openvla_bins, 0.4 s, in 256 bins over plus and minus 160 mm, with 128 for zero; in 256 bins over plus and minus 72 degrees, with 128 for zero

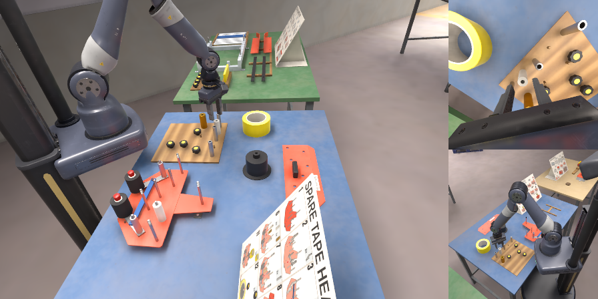R -35 -141 1064, 10 79 61, -61 53 -59, 40. Base. Camera 625, -9 -79 -61

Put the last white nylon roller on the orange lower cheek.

130 147 144 128 128 128 93 128 128 128
